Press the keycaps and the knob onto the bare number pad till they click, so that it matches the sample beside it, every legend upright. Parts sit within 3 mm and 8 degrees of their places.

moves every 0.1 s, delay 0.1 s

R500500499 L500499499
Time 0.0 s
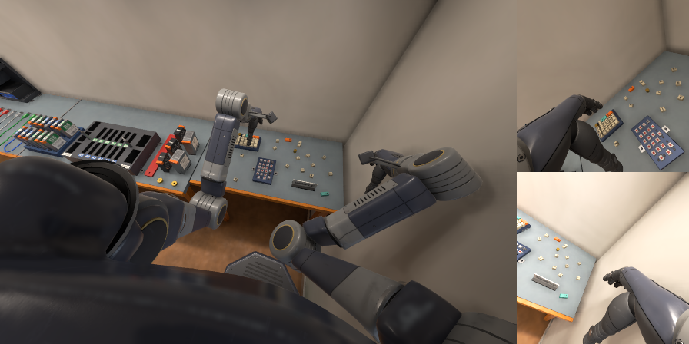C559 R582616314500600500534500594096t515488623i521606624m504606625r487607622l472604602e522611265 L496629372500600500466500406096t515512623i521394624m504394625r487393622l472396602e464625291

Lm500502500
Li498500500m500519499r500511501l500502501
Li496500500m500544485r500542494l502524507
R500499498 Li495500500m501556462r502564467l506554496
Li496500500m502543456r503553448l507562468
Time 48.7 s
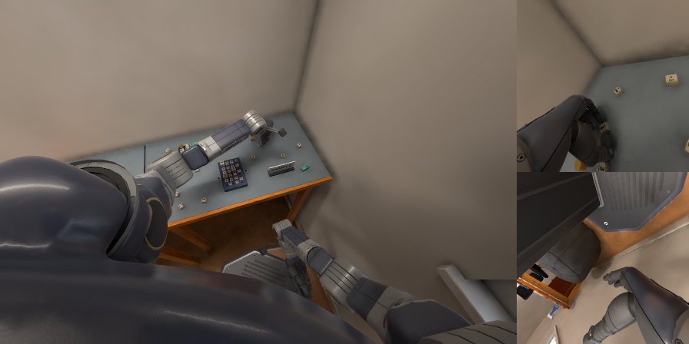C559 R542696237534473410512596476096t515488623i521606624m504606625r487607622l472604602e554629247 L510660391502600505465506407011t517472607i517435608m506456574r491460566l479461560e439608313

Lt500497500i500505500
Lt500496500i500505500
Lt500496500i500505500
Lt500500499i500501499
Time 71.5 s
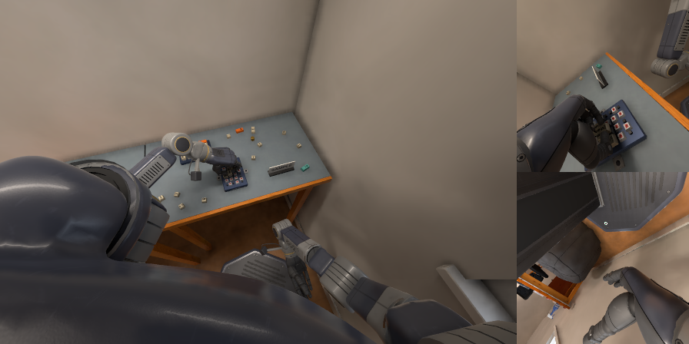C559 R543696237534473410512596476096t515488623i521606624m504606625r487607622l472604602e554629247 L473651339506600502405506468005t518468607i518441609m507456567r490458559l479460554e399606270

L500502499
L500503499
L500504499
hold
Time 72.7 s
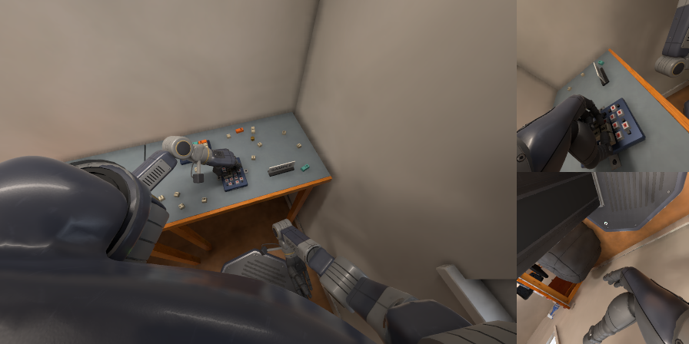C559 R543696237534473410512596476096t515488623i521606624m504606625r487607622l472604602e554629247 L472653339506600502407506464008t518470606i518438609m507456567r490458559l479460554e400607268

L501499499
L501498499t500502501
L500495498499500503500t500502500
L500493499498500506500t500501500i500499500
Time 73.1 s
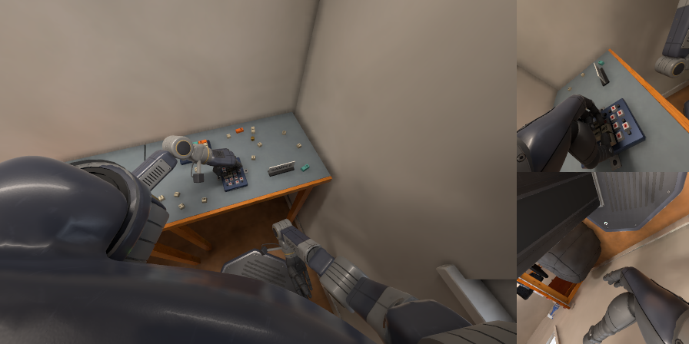C559 R543696237534473410512596476096t515488623i521606624m504606625r487607622l472604602e554629247 L473652339505600501407505464010t518472607i518437609m507456567r490458559l479460554e400607269

L501495499t500498499i500499499m500500504r500501503l500500502
Lm500500506r500501505l500500503
Ll500500503
Lm499500504r500500504
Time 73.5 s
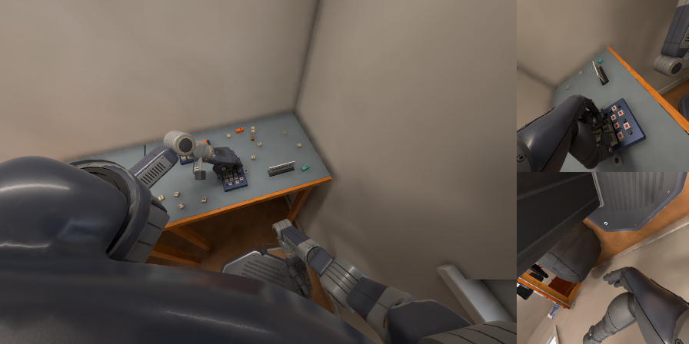C559 R543696237534473410512596476096t515488623i521606624m504606625r487607622l472604602e554629247 L472651339500600500407500464009t518470606i518436608m507457572r490460563l478460556e399605272

Lt500496500i500505500r500500503l501501503
Lt500495500
L502500499i500505500m500500501
Li501506500
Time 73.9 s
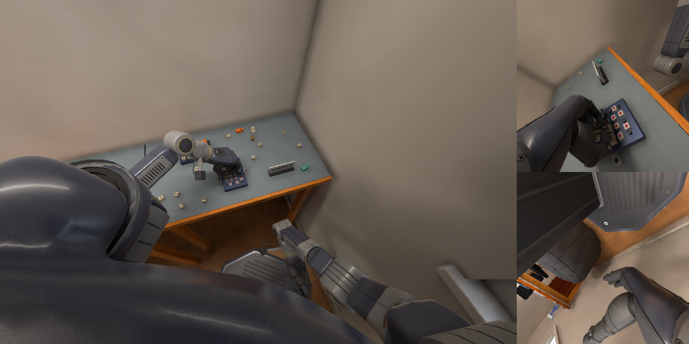C559 R543696237534473410512596476096t515488623i521606624m504606625r487607622l472604602e554629247 L473651339500600500407500464002t518466606i518440608m506457574r490460566l479461559e399605272

L501500498i501506500
Lt500499500i501506499
L501501499t500498500i501505499
Lt500497500i500503499
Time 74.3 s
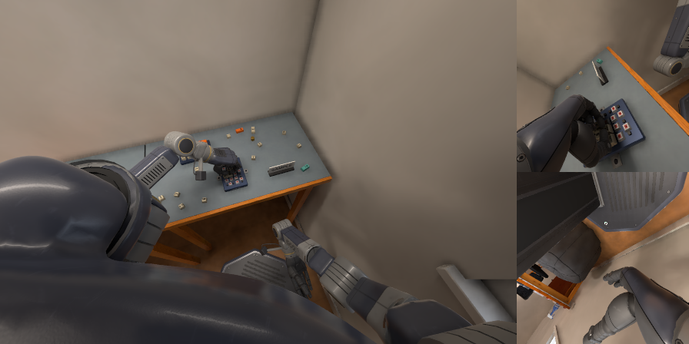C559 R543696237534473410512596476096t515488623i521606624m504606625r487607622l472604602e554629247 L473651339500600500407500464000t518464606i519447608m506457574r490460566l479461559e399605272

L501501499t500496500i500502500
L500501499
L500503499t500496500
L501507499t500495500
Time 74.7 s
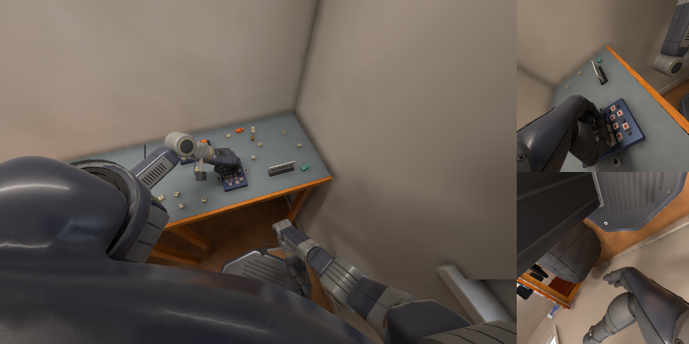C559 R543696237534473410512596476096t515488623i521606624m504606625r487607622l472604602e554629247 L473652339500600500407500464000t518461607i519448608m506457574r490460566l479461559e399605272

L501511498t500498498i500503498r500500499
L500516498t501497498i501505498m500500497r500500497l500500498
L499520499t501497498
L499519498m500500497r500500497l501500497
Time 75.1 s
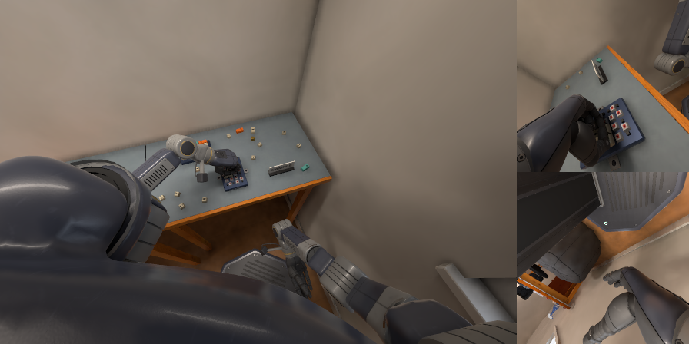C559 R543696238534473410512596476096t515488623i521606624m504606625r487607622l472604602e554629248 L473654340502600501407502463000t518461604i520450605m506457573r490460565l479461558e400607272

Lm500500497r500500497
Lm500500497l501499498
L499518497499501502500m500500497r500500497l500500498
Lm500500497r500500497l500500498
hold
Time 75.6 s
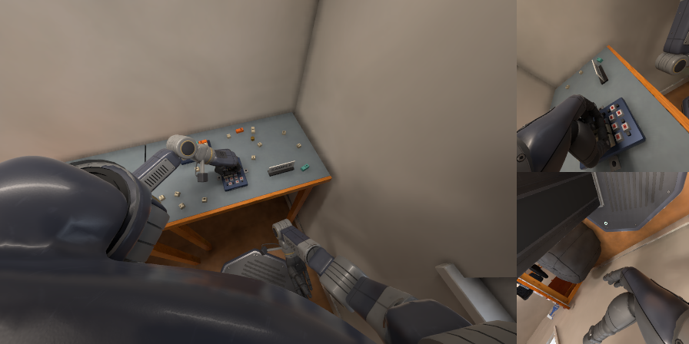C559 R543696238534473410512596476096t515488623i521606624m504606625r487607622l472604602e554629249 L473654340502600501407502463000t518461603i520450604m506457569r490460561l479460555e400607272

L498515497t500496501m500500498r500500498l500500498
L498503497t500500503i499497503m500500501r500499500l501500500
L498490497499502502500t499509504i497487504m500500505r500499503l500500502
L494487496500507501500t499514501i497480502m500500506r500500504l500501506
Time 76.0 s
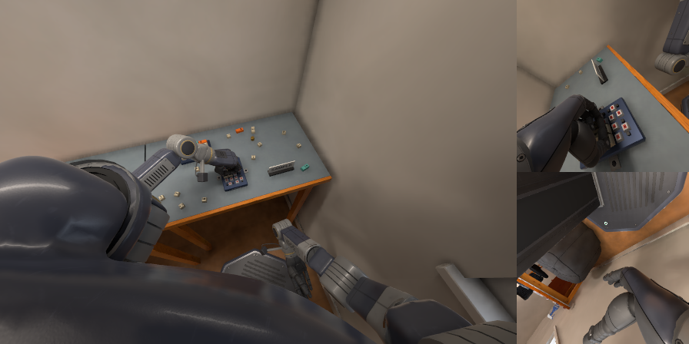C559 R543696237534473410512596476096t515488623i521606624m504606625r487607622l472604602e554629247 L473653339500600500407500464000t518461605i520449606m506457567r490460559l479460553e400606272

L489489493501514499500t499514502i497482501m500500505
L479495490500526499500t500510502r500500502
L471498487500538499500t500505500m500500502r500500502
L464500485500546499500i500499500r500500502
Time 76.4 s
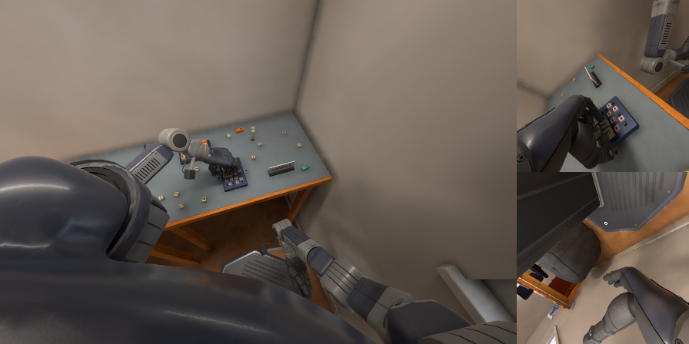C559 R543696237534473410512596476096t515488623i521606624m504606625r487607622l472604602e554629247 L468650336500600500401500485017t517475607i517429608m506457573r490460563l478462559e397602273

L459502483500551499500t500501499r500500502e492478523
L454503481499553499500r500500502e493476524
L452504479498553499500e495477523
L453506479498552499500e495475522
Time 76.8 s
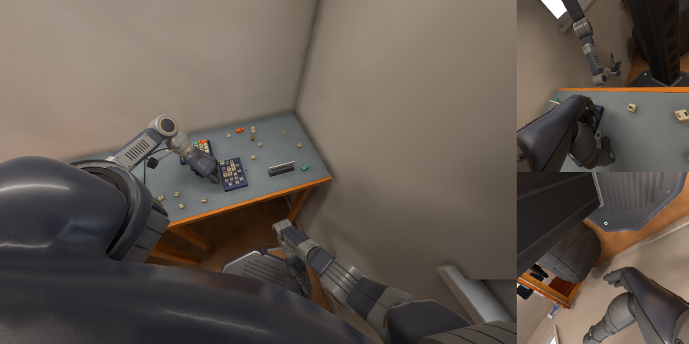C559 R543696237534473410512596476096t515488623i521606624m504606625r487607622l472604602e554629247 L448651328503600499422503562020t517477606i517428608m506457574r490460566l478461559e393591283

L455507480498552500500e494468523
L459508483498549501500e495462525
L465509485499544501500e498468521
L475509489499533501500e500482512
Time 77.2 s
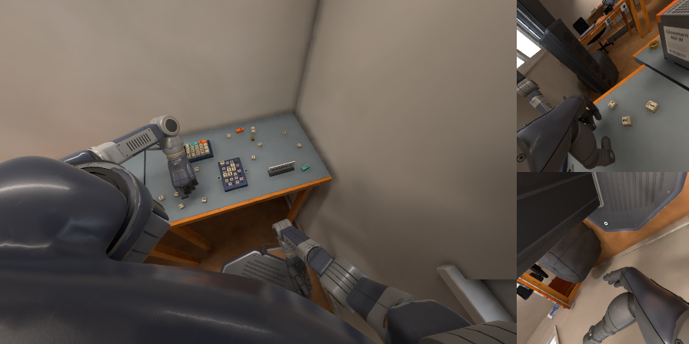C559 R543696237534473410512596476096t515488623i521606624m504606625r487607622l472604602e554629247 L429654320501600495484505599020t517478606i517428608m506457574r490460566l478461559e390577292

L484509492499521501500
L492506495499510500500
L498502498500503500500
hold
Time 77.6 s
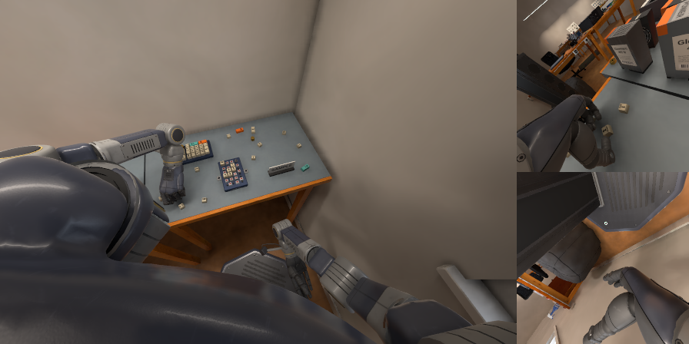C559 R543696237534473410512596476096t515488623i521606624m504606625r487607622l472604602e554629247 L423657318500600494511506599020t517478606i517428608m506457574r490460566l478461559e390575293

hold
L501503500t500496500i500504500
L501506500t500495500i500505500
L501505500
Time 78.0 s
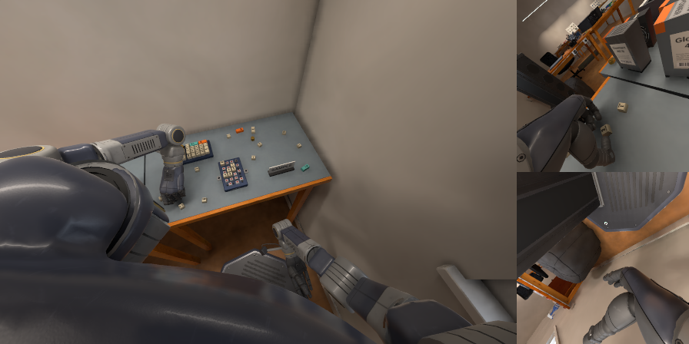C559 R543696237534473410512596476096t515488623i521606624m504606625r487607622l472604602e554629247 L423658318500600494511506599018t517476607i517430608m506457574r490460566l478461559e391576293

L501502499i501505500
L501501499i501505500
Lt501499500i501505500
Lt500498500i500505500
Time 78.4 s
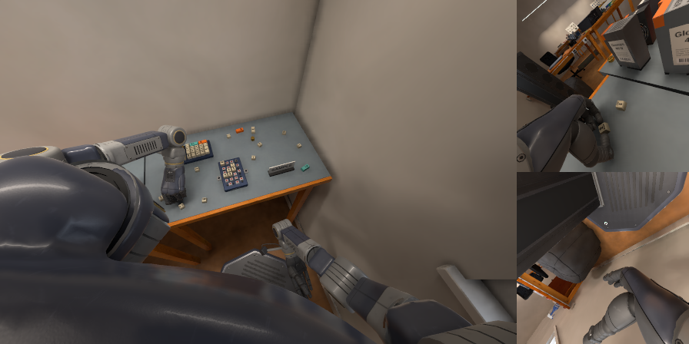C559 R543696237534473410512596476096t515488623i521606624m504606625r487607622l472604602e554629247 L423660318500600494511506599011t517472607i518436608m506457574r490460566l478461559e391577293

Lt500496500i500505500
Lt500496500i500505500
Lt500496500i501505500
Lt500500499i500501499
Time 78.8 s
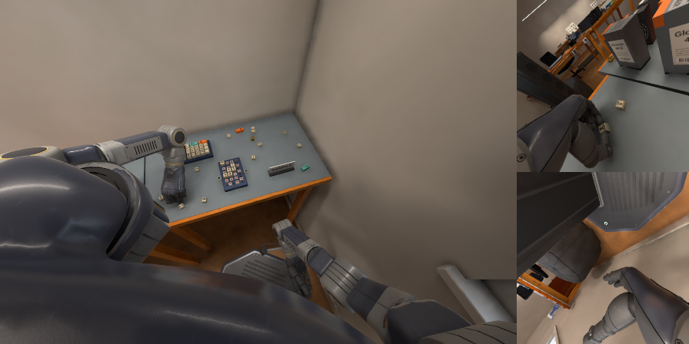C559 R543696237534473410512596476096t515488623i521606624m504606625r487607622l472604602e554629247 L423660318500600494511506599006t517469607i518441609m506457574r490460566l478461559e391577293

Lt501498498i501503497m500500499r500500498l500499499
L500498499m500500497r500500497l501499498
L501496499t501496499i501504499l501499497
L506493500500494500500t500497499m500500497r500500497
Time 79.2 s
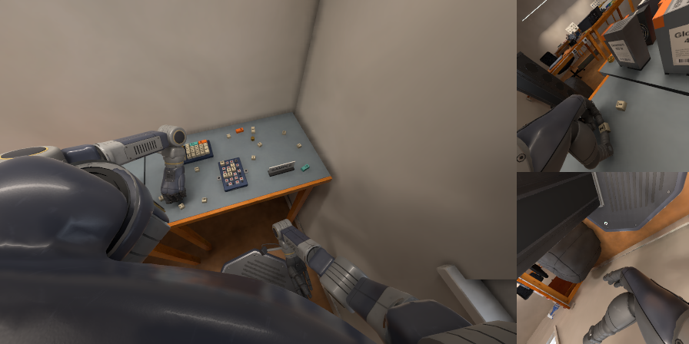C559 R543696237534473410512596476096t515488623i521606624m504606625r487607622l472604602e554629247 L423659318500600494511506599005t518469607i519440608m506457571r490460564l479460557e391576293

L513491503500487500500m500500497r500500497l500500498
L523489506500474500500i500505498m500500497l500500498e501506498
L532488508500463500500e500509494
L539487511500455500500m500499498r500499498l500499498e499513488
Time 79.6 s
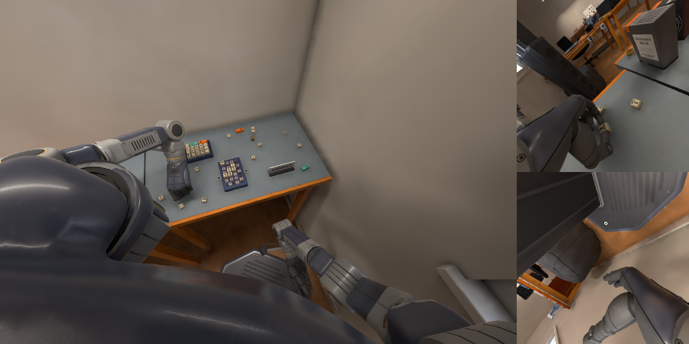C559 R543696237534473410512596476096t515488623i521606624m504606625r487607622l472604602e554629247 L432655321502600494475506597005t518469607i518441609m506457568r490460561l479460555e391579292

L544486512500451500500e498515483
L547487513501450500500e497516479
L549488514501449500500e498517477
L549490513500449499500e499517475
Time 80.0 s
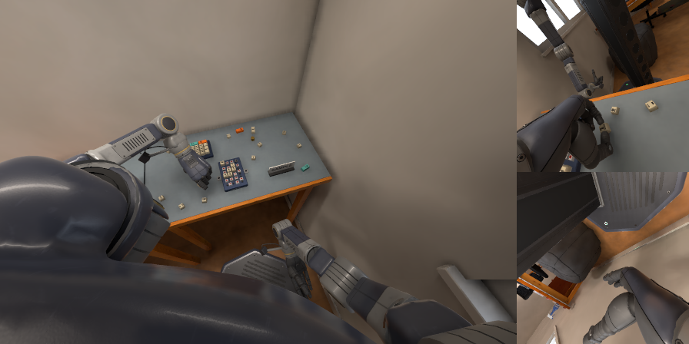C559 R543696237534473410512596476096t515488623i521606624m504606625r487607622l472604602e554629247 L452649327504600496416505554006t518469607i518441609m506456567r490459559l479459554e390585284

L547492512501450499500e499514475
L541497511501452500500e499512477
L535501509501457500500
L526506506501469499500
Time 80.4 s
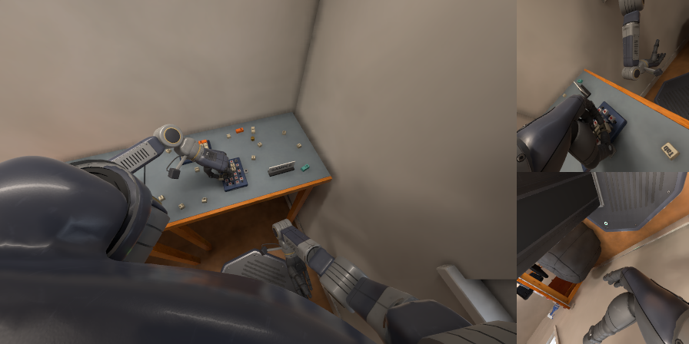C559 R543696237534473410512596476096t515488623i521606624m504606625r487607622l472604602e554629247 L470648333505600500401505487006t518469607i518441609m506456567r490459559l479459553e390590276

L517509504502481499500
L509506501501490500500
hold
L501500498
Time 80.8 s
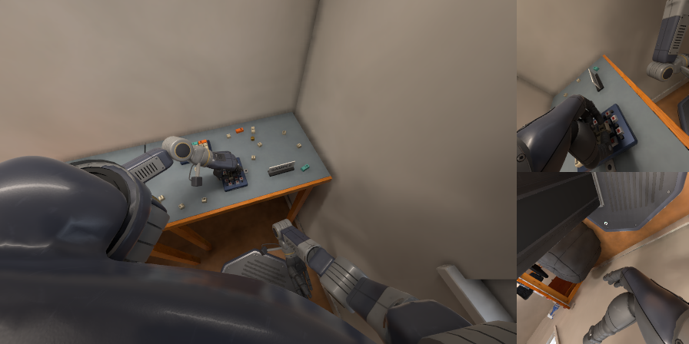C559 R543696237534473410512596476096t515488623i521606624m504606625r487607622l472604602e554629247 L474651334506600501405506469006t518469607i518441609m506456567r490459559l479459553e391593274

hold
hold
Lt498498497i501505497m500500499r499499499
L500500499500499500500
L500500499500497500500
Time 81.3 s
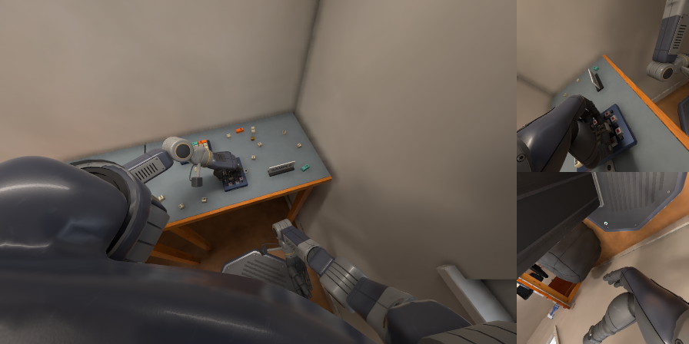C559 R543696237534473410512596476096t515488623i521606624m504606625r487607622l472604602e554629247 L474651334506600501405506469006t518469607i518441609m506456566r490458559l479459553e391593274

L500501499500496500500
L500503499
L500505499
L500505499
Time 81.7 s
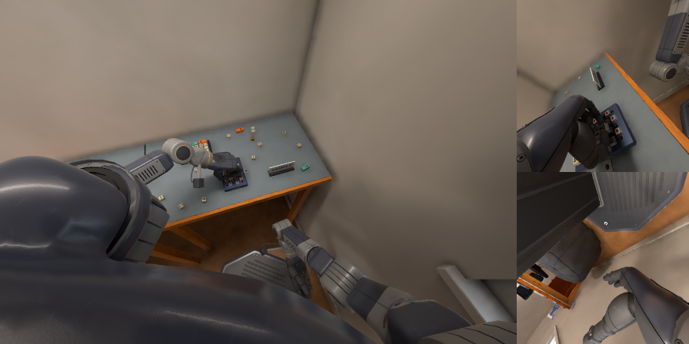C559 R543696237534473410512596476096t515488623i521606624m504606625r487607622l472604602e554629247 L474652334506600501406506465006t517469606i518440609m506456566r490458559l478459553e392594273

L500503499
hold
hold
hold
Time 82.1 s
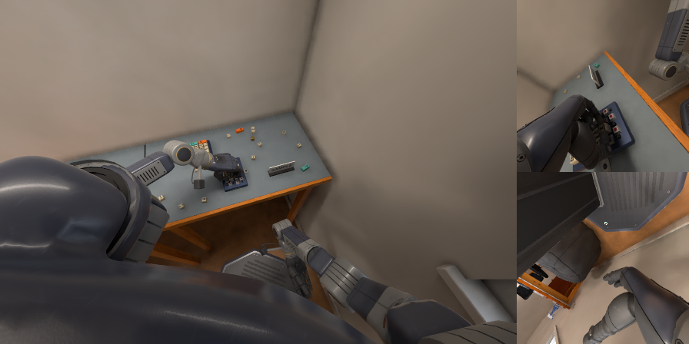C559 R543696237534473410512596476096t515488623i521606624m504606625r487607622l472604602e554629247 L474653334506600501406506465006t517469606i518440609m506456566r490458559l478459553e392595272

Lt500499500i500503499
Lt500500501i500501500
Lt500502500i500498500
Lt500503500i500497500
hold
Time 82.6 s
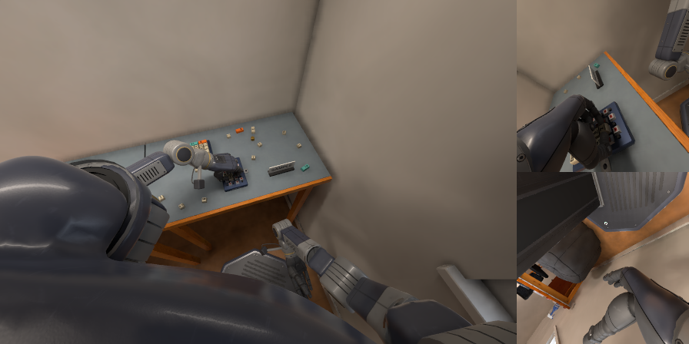C559 R543696237534473410512596476096t515488623i521606624m504606625r487607622l472604602e554629247 L474653334506600501406506465007t517470607i518440609m506456566r490458559l478459553e392595272

Lt500500499i499497500m500500502r500500502l500500501
Lt501498499i500498499m500501505l500500502
L501498499i500499499m500500506
L501495499500500502500m500500505r500500502
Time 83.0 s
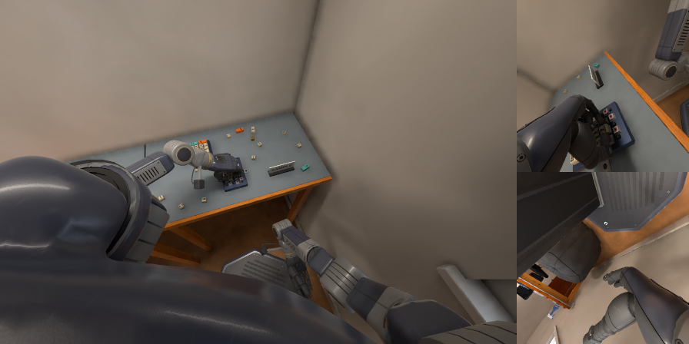C559 R543696237534473410512596476096t515488623i521606624m504606625r487607622l472604602e554629247 L474653334506600501406506465009t517470606i518436608m506456569r490458560l478459555e392595272

L501492499499500505500m500500504r500500502l500500502
L500492499499500505500m500500502
Lr500500502
L501498499m500500501r500500502l500500502
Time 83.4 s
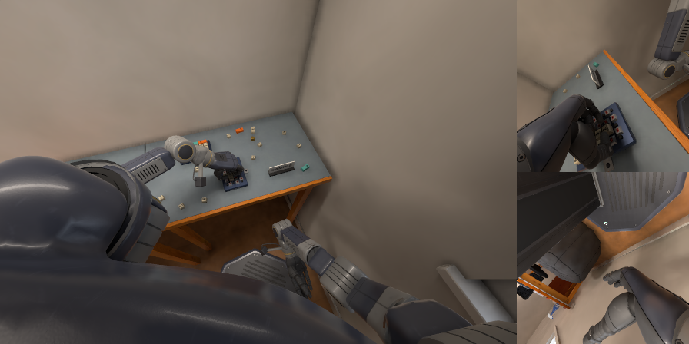C559 R543696237534473410512596476096t515488623i521606624m504606625r487607622l472604602e554629247 L474651334501600500406501465008t518470606i518436608m506456574r490458562l478459556e391592276

Lr500500502
hold
Lt500495500i501505500r500501502l501502502
L501500498
Li500505500l501501501e499496503
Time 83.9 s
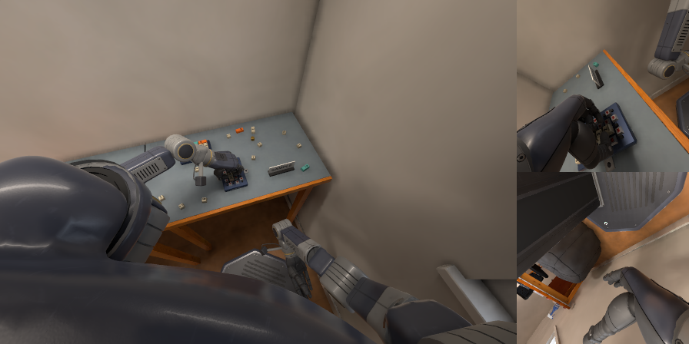C559 R543696237534473410512596476096t515488623i521606624m504606625r487607622l472604602e554629247 L474651334500600500406500466005t518467606i518438608m506457574r490459565l478460559e391592276

L501500499i500505500
L501500499i500505500
Lt500499500i501505500
L501500499t500498500i501505499
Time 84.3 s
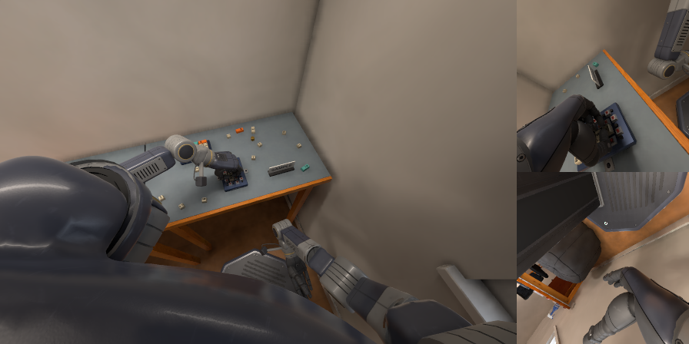C559 R543696237534473410512596476096t515488623i521606624m504606625r487607622l472604602e554629247 L474651334500600500406500466000t518464606i518444608m506457574r490459566l479461560e391591277

L500501499t500497500
L500502499i500503500
L501502499t500496500
L501505499t500496500i500501500
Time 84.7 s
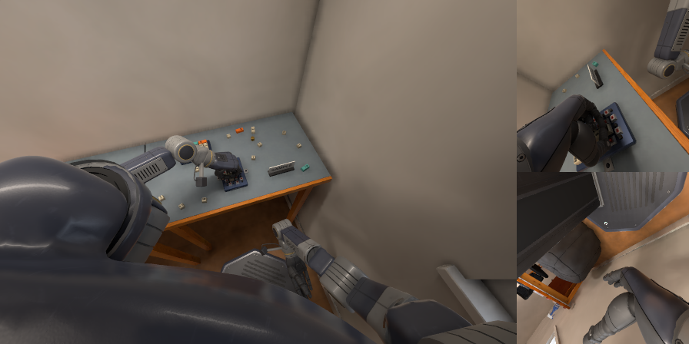C559 R543696237534473410512596476096t515488623i521606624m504606625r487607622l472604602e554629247 L474652334500600500406500466000t518462606i519448608m506457574r490459566l479461560e391592276

L500509499t500496500
L499513498t500500499i500502499
L499518498t501498499i501504499m500500498r500500498l500500498
L499520498t501497499i501505499m500500497r500500497l501500497
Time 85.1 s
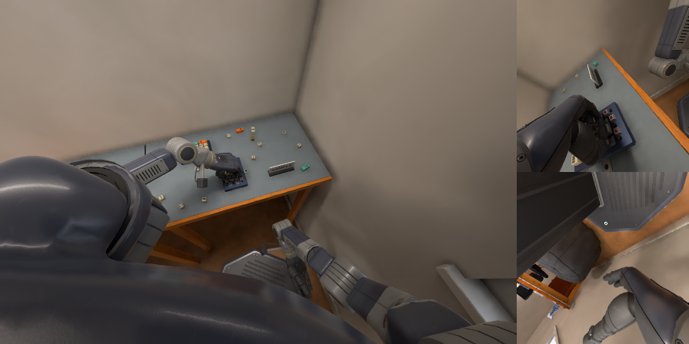C559 R543696238534473410512596476096t515488623i521606624m504606625r487607622l472604602e554629248 L475653335501600501406502465000t517460605i520449606m506457574r490459566l479461560e392593277

L499518497498501502500m500500497
L498518497m500500497r500500497l501499497
Lm500500497r500500497
hold
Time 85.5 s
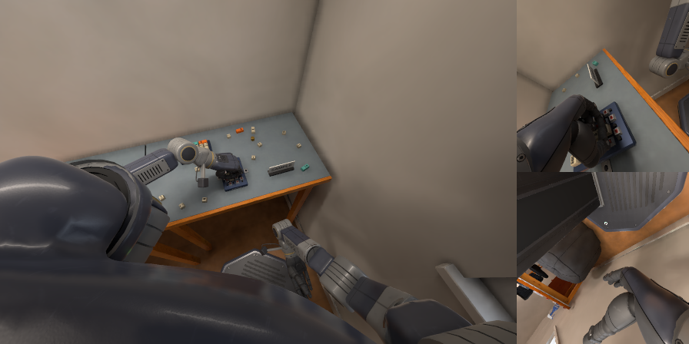C559 R543696238534473410512596476096t515488623i521606624m504606625r487607622l472604602e554629249 L475654335502600501406502465000t518461603i520450604m506456571r490459562l479460556e392593278

L498510497t500497502i500501502
L498495497t500505505i499492504m500500502r500500502l501500501
L501488500500499501500t499512504i498482504m500500504r500500504l500501504
L507487506501497500500t499514500i498480501m500500505r500500504
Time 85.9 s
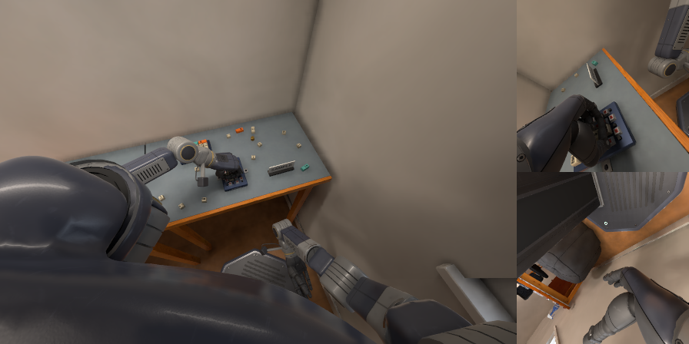C559 R543696237534473410512596475096t515488623i521606624m504606625r487607622l472604602e554629247 L474652334500600499406500465000t518463606i520446607m506457570r490459562l479460556e391592277

L514492514501493500500t499513500i497486500r500500502
L523496524501488499500r500500502
L532499535501483499500t500504500l500500501
L538500543501480499500
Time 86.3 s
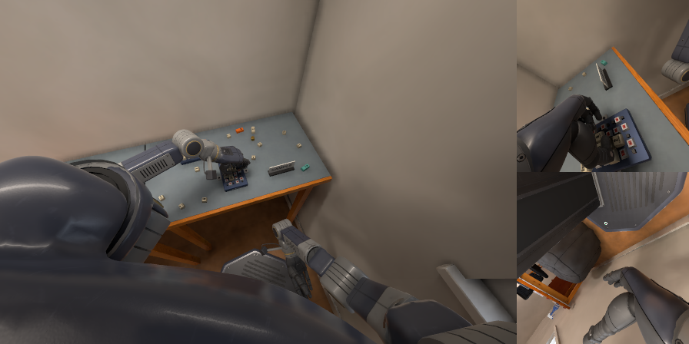C559 R543696237534473410512596476096t515488623i521606624m504606625r487607622l472604602e554629247 L482649343501600500412501453019t517477607i517429608m506457574r490460565l479461559e398597287

L543501548501479499500e540518542
L546502551502478499500e547514545
L548503553502478499500e553510544
L549504554502478499500e558504542
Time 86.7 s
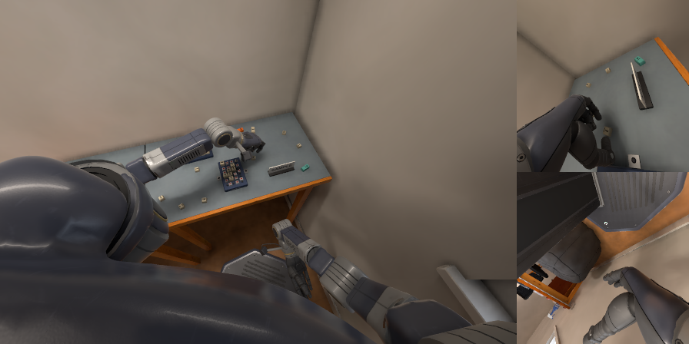C559 R543696237534473410512596476096t515488623i521606624m504606625r487607622l472604602e554629247 L500650364502600501431502428020t517478606i517429608m506457574r490460566l479461560e417602306

L548505553502478499500e560498538
L545506550503477499500e562493533
L540506544503479499500e560490526
L535506538503481500500e557488518
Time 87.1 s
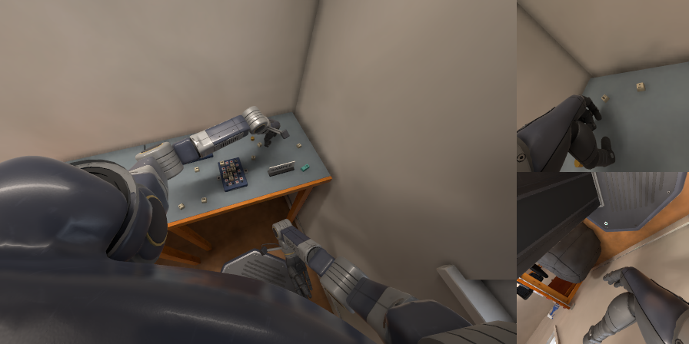C559 R542696237534473410512596476096t515488623i521606624m504606625r487607622l472604602e554629247 L517653384502600503455503411020t517478606i517429608m506456574r490460566l479461560e437601318

L527507530503485500500e549488512
L518507520502490499500
L509506511501495500500
L503502505501498500500
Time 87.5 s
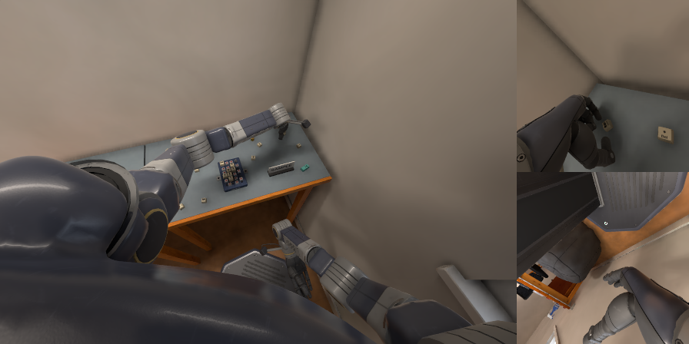C559 R542696237534473410512596476096t515488623i521606624m504606625r487607622l472604602e553629247 L530657398502600505476505403020t517478606i517429608m506456574r490460566l479461560e459596324

hold
hold
hold
hold
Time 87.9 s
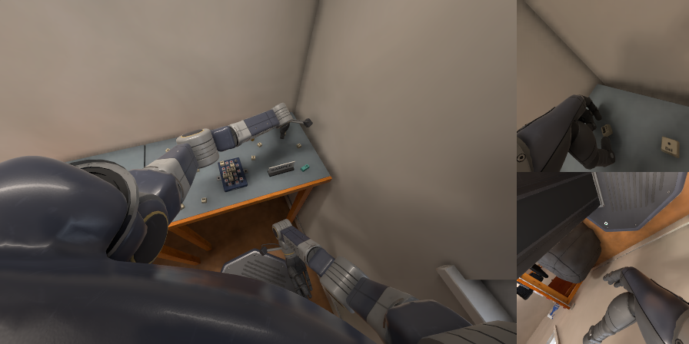C559 R542696237534473410512596476096t515488623i521606624m504606625r487607622l472604602e554629247 L530658399501600506477506403020t517478606i517429608m506456574r490460566l479461560e460596324

L500503499t500496500i500504500
L500506498500499500500t500495500i500505500
L500505498i501505500
L500502499i501505500
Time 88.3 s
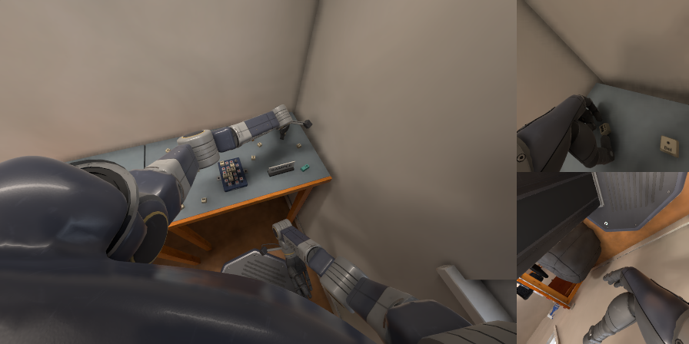C559 R542696237534473410512596476096t515488623i521606624m504606625r487607622l472604602e554629247 L530660399501600505478506403014t517474606i517433608m506457574r490460566l479461560e460597324

Li501505500
Lt500498500i500505500
Lt500497500i500505500
Lt500496500i500505500
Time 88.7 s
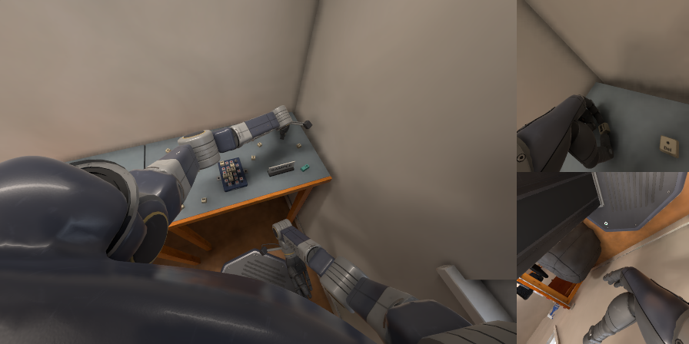C559 R542696237534473410512596476096t515488623i521606624m504606625r487607622l472604602e554629247 L530660399501600505478506403009t517471606i518439608m507457574r490460566l479461560e460597324

Lt501496500i501505500
Lt501496500i501505500
Lt501500499i501502498
Lt500498498i500503497m500500497r500500497l500500498
